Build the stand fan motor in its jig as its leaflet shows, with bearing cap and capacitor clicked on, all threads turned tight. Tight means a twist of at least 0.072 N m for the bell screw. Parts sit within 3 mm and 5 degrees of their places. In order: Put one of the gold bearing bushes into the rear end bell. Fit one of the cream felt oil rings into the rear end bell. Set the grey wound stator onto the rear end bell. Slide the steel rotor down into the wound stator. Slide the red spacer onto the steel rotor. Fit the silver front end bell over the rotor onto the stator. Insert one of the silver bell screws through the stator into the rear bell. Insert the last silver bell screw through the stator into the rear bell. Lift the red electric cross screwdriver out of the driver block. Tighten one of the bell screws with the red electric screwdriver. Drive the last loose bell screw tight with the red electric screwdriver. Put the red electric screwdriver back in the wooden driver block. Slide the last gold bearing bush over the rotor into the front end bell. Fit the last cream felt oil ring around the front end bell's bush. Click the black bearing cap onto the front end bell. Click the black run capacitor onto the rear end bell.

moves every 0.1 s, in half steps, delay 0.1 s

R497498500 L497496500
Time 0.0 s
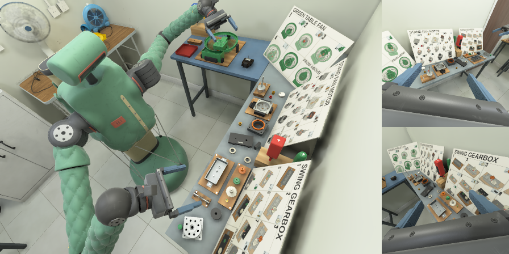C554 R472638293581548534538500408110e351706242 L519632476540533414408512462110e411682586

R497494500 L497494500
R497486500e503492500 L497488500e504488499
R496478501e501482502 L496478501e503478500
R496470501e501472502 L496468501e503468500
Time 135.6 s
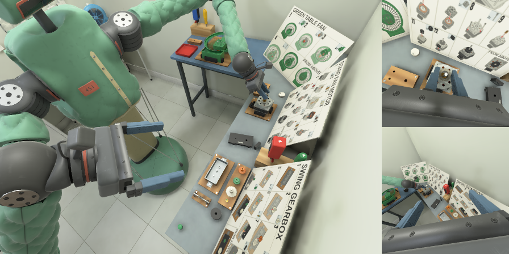C554 R472578293581548534538500408110e352646241 L559681409554580476460500408028e507601542

L496508501
L497504500
R497498500 L497500500
hold
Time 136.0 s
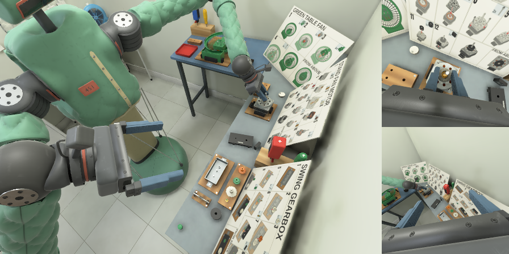C554 R472578293581548534538500408110e352646241 L559684409555580476460500408028e508601541

hold
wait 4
L497498500
L497500500
L497500500
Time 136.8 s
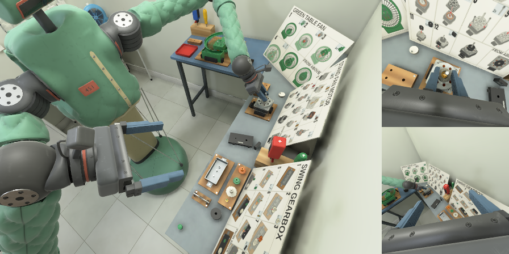C554 R472578293581548534538500408110e352646241 L559684409554580476460500408028e508602541

hold
L497498500
L497500500
L497500500
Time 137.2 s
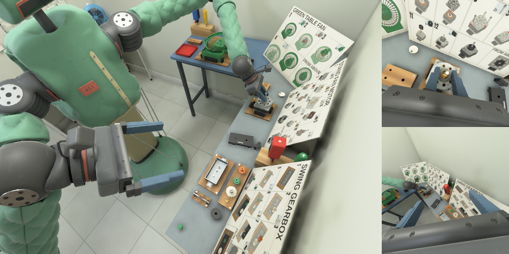C554 R472578293581548534538500408110e352646241 L559685409554580476460500408028e508602541

L497500500
L498502501
L498504501
L497504500
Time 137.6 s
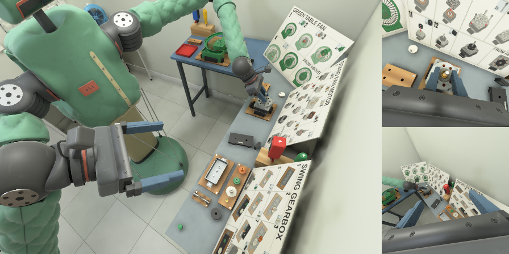C554 R472578293581548534538500408110e352646241 L559686409554580476460500408028e508602541

L497504500
hold
hold
hold
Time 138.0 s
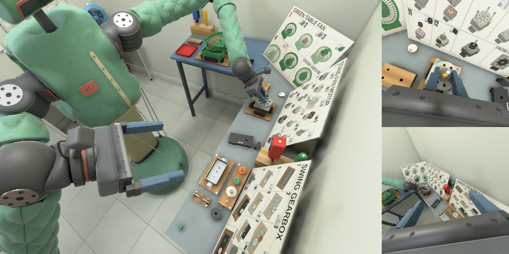C554 R472578293581548534538500408110e352646241 L559687409554580476460500408029e508602540

L497496500500500500504
hold
hold
hold
L494488502
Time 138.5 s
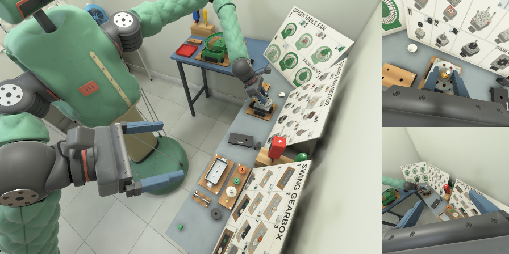C554 R472578293581548534538500408110e352646241 L559687409554580476460500408032e508602540

L486472505
L470450510
L451432514
L438436496499504498500
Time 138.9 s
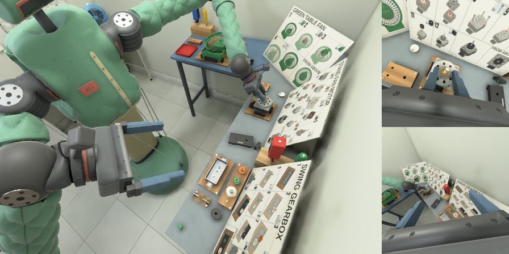C554 R472578293581548534538500408110e352646241 L556681410554580476460500408032e506600543

L435456459500510497500
L441480427502512499519e549522442
L450498408500514500500e560526423
L453504403500514500500
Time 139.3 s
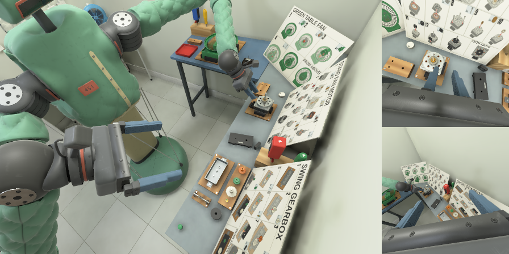C554 R472578293581548534538500408110e351646241 L543672402554580473455500411038e509600540

L451506407500514500500
L449506406500516500500
L448506402500516500500
L450506405499514498500e548532400
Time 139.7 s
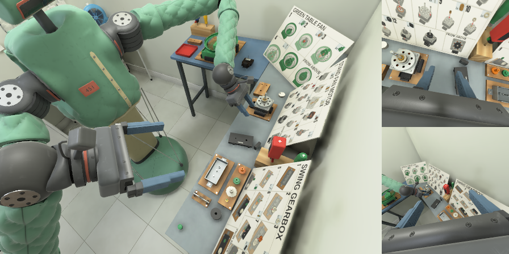C554 R472578293581548534538500408110e352646241 L533674381550580467445500417051e521607522

L452506404499514498500e544530398
L451506402500514500500e541530393
L452506404498514501500e533532396
L453506406498514501500e527530395
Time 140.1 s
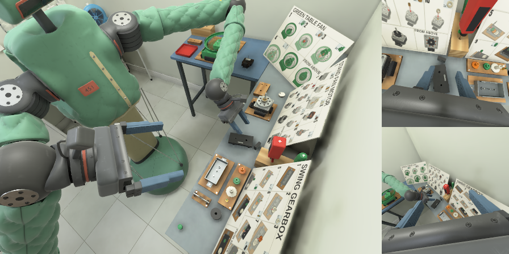C554 R472578293581548534538500408110e352646241 L524676362547580462437500422051e530614500

L450506405500516500500e525528395
L450504405499516498500e519526394
L449506403499514498500e516524389
L449508403500514500500e510524388
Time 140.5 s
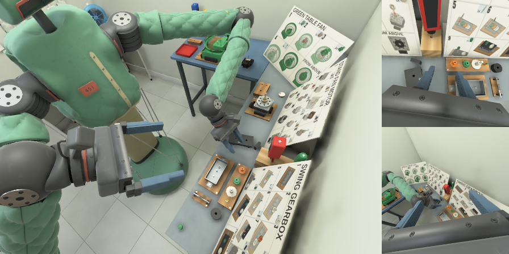C554 R472578293581548534538500408110e352646241 L513678338542580456428500431051e536620478

L451508407500514500500e505524395
L450506405499516498500e500522396
L449506403499516498500e497518395
L451506407500514500500e493518399
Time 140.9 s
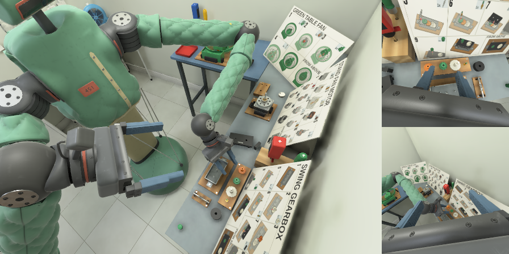C554 R472578293581548534538500408110e352646241 L502681316537579452420500439051e537624455

L451506407500514500500e488518399
L451506407497514500500e483518403
L453510406497516500500e480516405
L460520422500512500500e480520423
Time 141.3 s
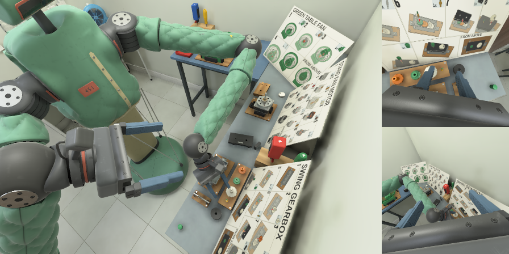C554 R472578293581548534538500408110e352646241 L491683295531579448414500449051e535627433

L471534447500508500500e480526443
L482540469497506500500e484526465
L493534488e489522485
L497522500e492518493
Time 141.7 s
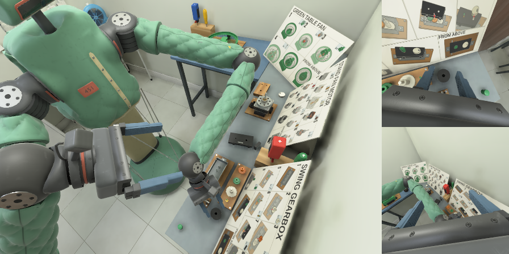C554 R472578292581547534538500408110e352646241 L485690281528579445411500455051e531631420

L501512504500500500500e495512496
L500506503
hold
hold
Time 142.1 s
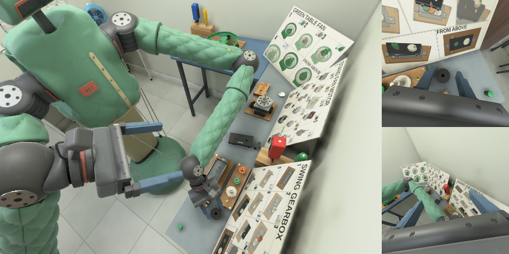C554 R472578293581548534538500408110e352646241 L484694281528579445411500455051e530633420

hold
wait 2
L501496504
L502496506
hold
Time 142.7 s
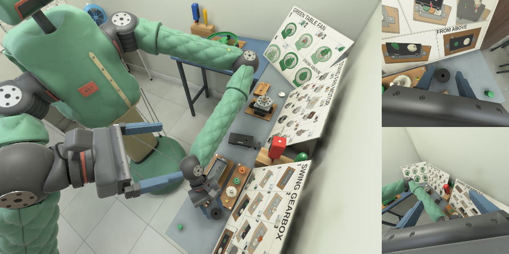C554 R472578293581548534538500408110e352646241 L485694281528579445411500455051e530633420

hold
L500498503
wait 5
L500506503500494500504
L498516501500488500500
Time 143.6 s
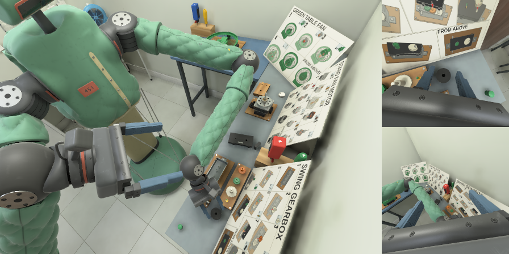C554 R472578293581548534538500408110e352646241 L485694281528579445411500455051e530633421

L500526500500482500500
L500534500500480500500
L500536500500488500500
L500530503500496500500
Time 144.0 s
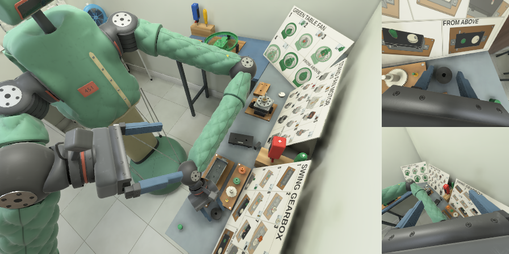C554 R472578293581548534538500408110e352646241 L485701281534579449417500444055e528639418

L501518504
L501510504
hold
hold
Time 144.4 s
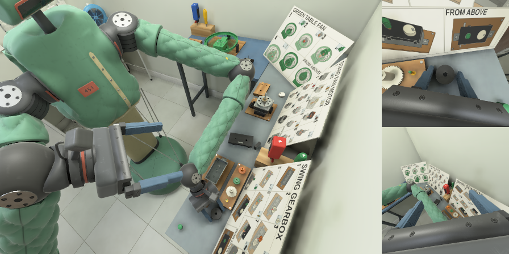C554 R472578293581548534538500408110e352646241 L485706281535579450418500443055e526642418

L498496501500500500478
hold
L500498503
Le500498493
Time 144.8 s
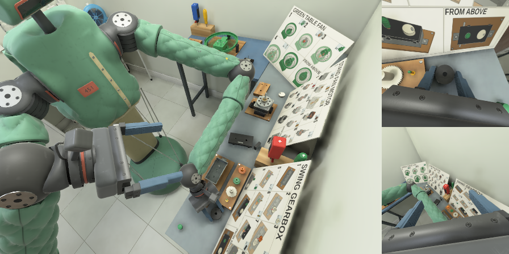C554 R472578293581547534538500408110e352646241 L485706281535579450418500443043e526642417

hold
hold
hold
L500478503
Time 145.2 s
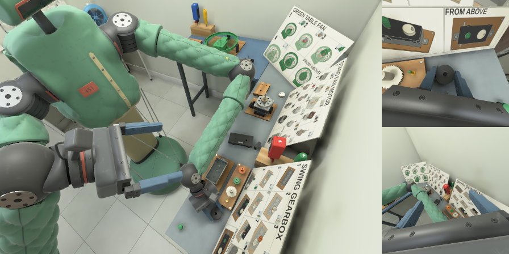C554 R472578293581547534538500408110e352646241 L485706281535579450418500443043e527642417

L501454504
L503426508e512466499
L507410517500498500500e516456505
L521412539500494500500e521458529
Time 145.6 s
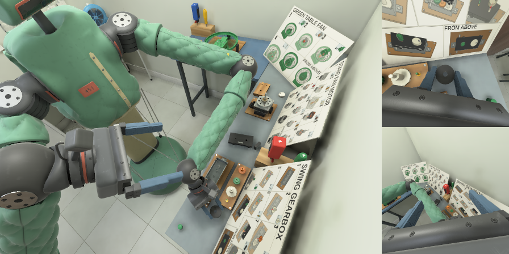C554 R472578293581547534538500408110e352646241 L486694282535579450418500443043e528638418

L535432561500492500500e523466552
L548452582500490500500e524472574
L552476591500488500500e520484585
L555486596500488500500e516488593
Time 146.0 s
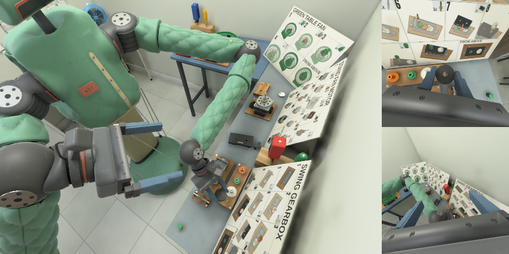C554 R472578293581547534538500408110e352646241 L492682293537579452421500439043e534629429

L553490593500488500500e511492593
L554490594500488500500e508490596
L553488595500488500500e505486598
L553488593500488500500e500486594
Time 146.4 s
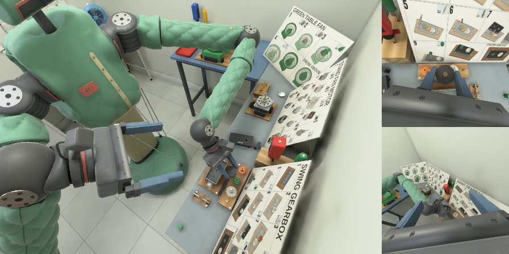C554 R472578293581548534538500408110e352646241 L505680314542579455427500432043e537626452

L553488593502488499500e497484594
L551490594502488499500e493482592
L553488593500488500500e489478593
L553488593500488500500e486474592
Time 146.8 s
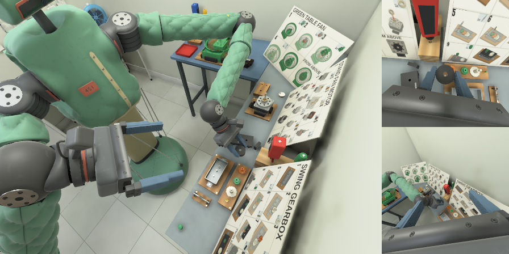C554 R472578293581548534538500408110e352646241 L517677335546579459433500425043e536621475

L551488594500486500500e482476590
L551488594500486500500e477478591
L554488594502488499500e473476589
L550488592502488499500e472476583
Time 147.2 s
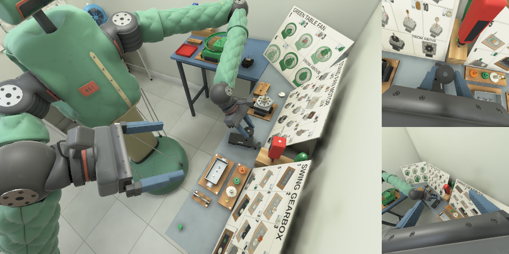C554 R472578293581548534538500408110e352646241 L529675356550579464441500419043e531615497

L549488591500488500500e468476581
L552488591500488500500e465474580
L552488591500488500500e463474574
L551488594500488500500e459476572
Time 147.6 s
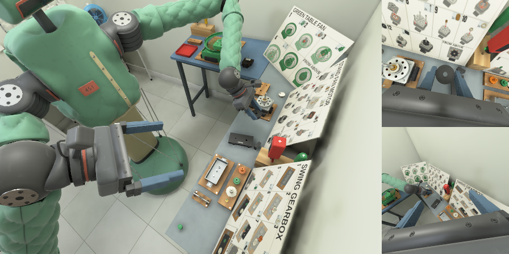C554 R472578293581548534538500408110e352646241 L542673379553579469450500414043e523608518

L550486592502488499500e460476567
L549488591502488499500e461474561
L546490583500488500500
L536492566500490500500
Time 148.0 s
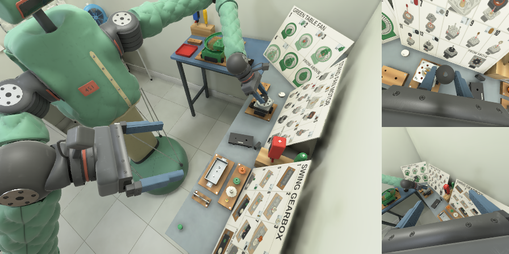C554 R472578293581548534538500408110e351646241 L554671399555579474458500409043e513602535

L526494548500494500500
L514502529502496499500
L505508514
L501510504
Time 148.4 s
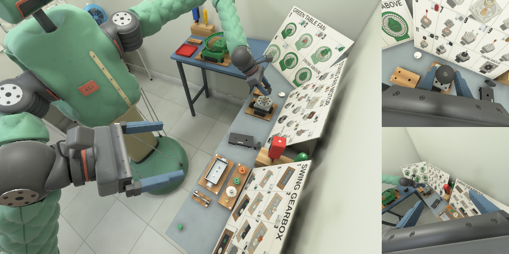C554 R472578293581548534538500408110e351646241 L559671408557579477462500408043e507599543

L498506501
hold
hold
hold
hold
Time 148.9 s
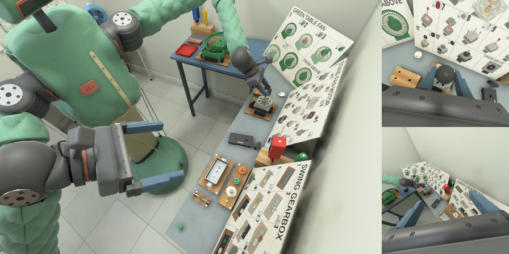C554 R472578293581548534538500408110e351646241 L560673409557579477462501408043e506599543

hold
L495496496
hold
L496496498
hold
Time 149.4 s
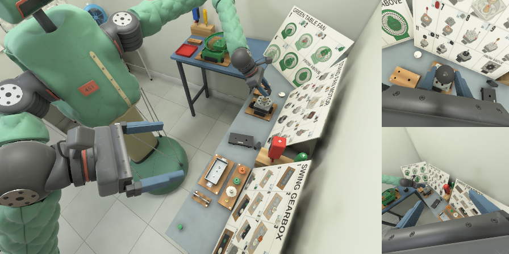C554 R472578293581548534538500408110e351646241 L559673409557579477462501408043e507599542

hold
L497506500
L497516500
L497526500
L497534500
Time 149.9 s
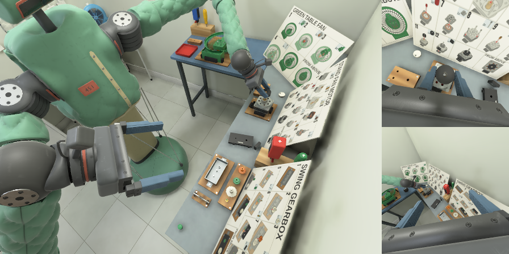C554 R472578293581548534538500408110e351646241 L559676409557579477462501408043e507600542

L497538500
L497536500
L497528502
L497514502
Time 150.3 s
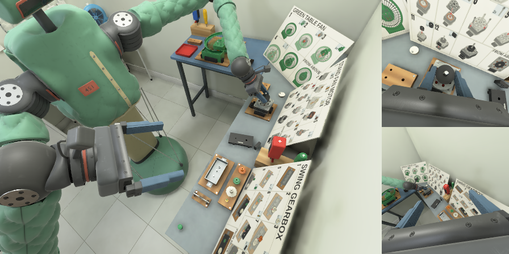C554 R472578293581548534538500408110e351646241 L559685408557579477462501408043e509602540

L497508500
L497506500
L497506500
L497508500
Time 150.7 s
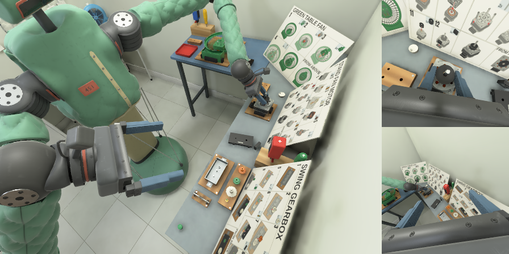C554 R472578293581548534538500408110e351646241 L559687409557579477462501408043e509603540

L497512500
L497516500
L497518500500500503500
hold
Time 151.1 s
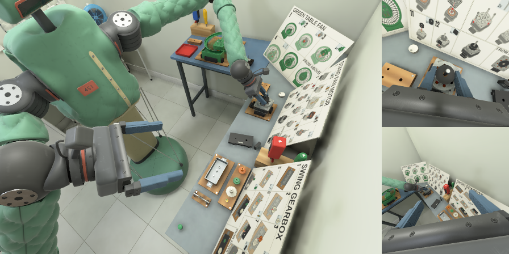C554 R472578293581548534538500408110e352646242 L559688409558578477462501408043e509603539

hold
L497510500
L497504500
L497500500
L497496500
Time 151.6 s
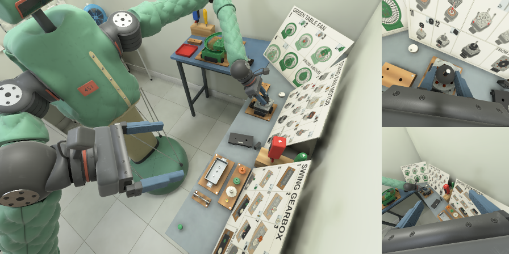C554 R472579293581548534538500408110e352646242 L559688409557578476462500407043e509603540

L497494500
hold
hold
L497494500500500500512
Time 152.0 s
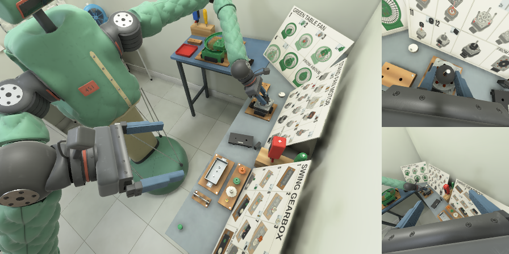C554 R472578293581548534538500408110e352646241 L559688409557579477462500407043e509603540

hold
L497496500
hold
L491488502
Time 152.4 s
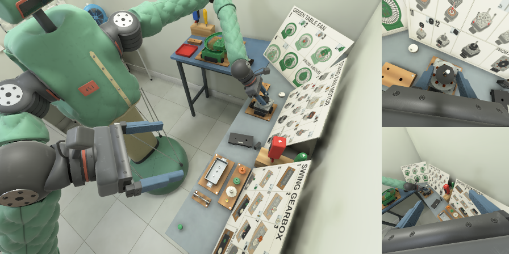C554 R472578293581548534538500408110e351646241 L559687409557579477462500407055e509603540

L484470505
L469450508500502500500
L452432513
L445440489500508500500
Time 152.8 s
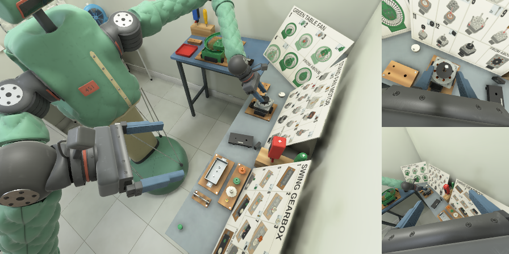C554 R472578293581548534538500408110e351646241 L556682410556579477462500408055e507601542

L453478443500516500500
L467510408500520500497e556532431
L477528395501524502500
L485532395501524502500
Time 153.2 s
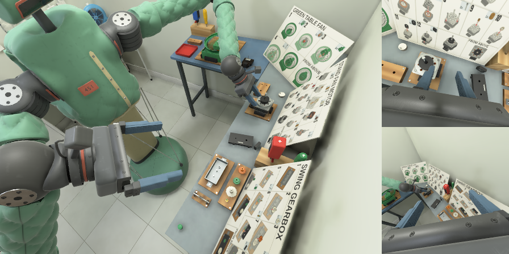C554 R472578293581548534538500408110e351646241 L546676399554579471452500412051e511602538

L481532400500522500500
L479530401500524500500
L478530399500524500500e546536407
L481528407500522500500e539532414
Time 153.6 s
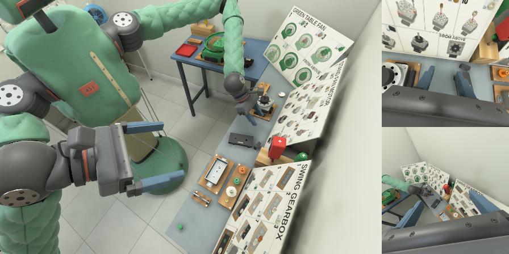C554 R472578293581548534538500408110e352646241 L543685374546580462435500424052e522611520

L484526417500518500500e532530422
L488522439498514501500e522522439
L490512460498510501500
L492504476500506500500
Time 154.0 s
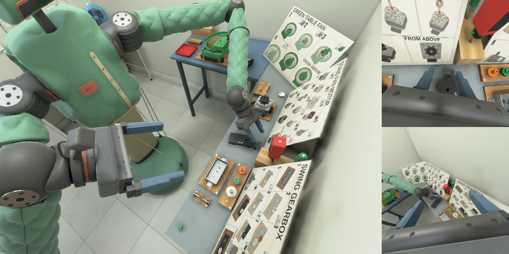C554 R472579293581548534538500408110e352646241 L540691357540580456426500432052e528616505

L494500485
L497498492
hold
hold
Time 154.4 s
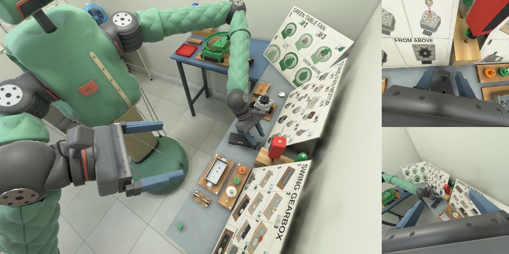C554 R472578293581548534538500408110e352646241 L539692354539580455425500434052e530617501

hold
hold
hold
hold
L498498501
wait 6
L496518498500502500500
L496538498
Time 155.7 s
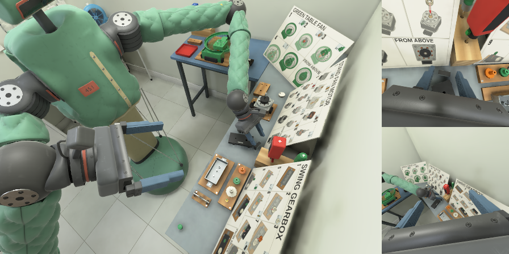C554 R472578293581548534538500408110e352646241 L539692354539580455425500434052e529617501

L496542498499502498500
L498536497
L497526500
L497514500
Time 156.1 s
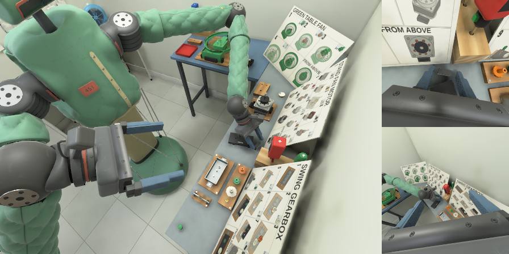C554 R472578293581548534538500408110e352646241 L539700354539580454424500435052e529621500

hold
hold
L498496501500500500474
hold
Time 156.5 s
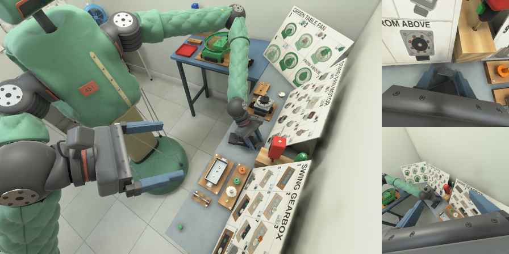C554 R472578293581548534538500408110e352646241 L539703354539580454424500435052e529623500

hold
hold
hold
hold
L497478502
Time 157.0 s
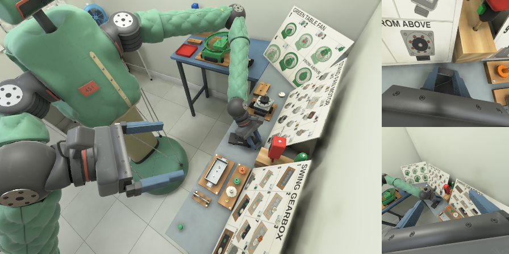C554 R472578293581548534538500408110e352646241 L539703354539580454424500435035e529622500

L497460510e504478502
L500450534500496500500e496470525
L506444562500492500500
L509452583500490500500
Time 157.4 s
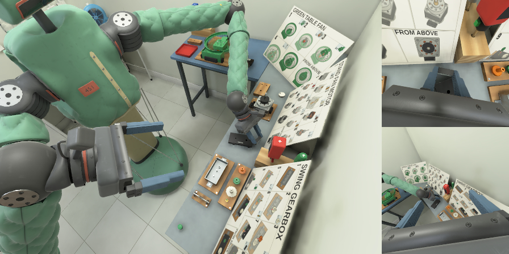C554 R472578293581548534538500408110e352646241 L540697357540580455425500434035e528618504

L510458595500490500500
L511464596500490500500
L511464596500488500500
L511464596502488499500
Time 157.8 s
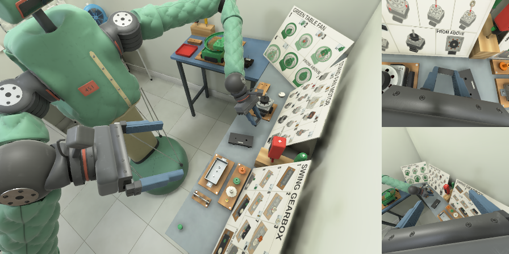C554 R472578293581548534538500408110e352646241 L543687380543580458431499428035e520610522

L510464595502490499500
L510466595500490500500
L509470597500488500500
L510492592500488500500
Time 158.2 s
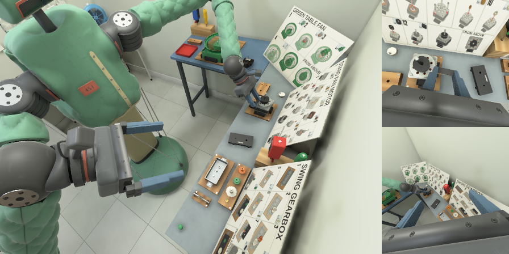C554 R472578293581548534538500408110e351646241 L545680401547580462437500422035e508601541

L509520583500490500500
L505548554500494500500
L501560524
L498554507
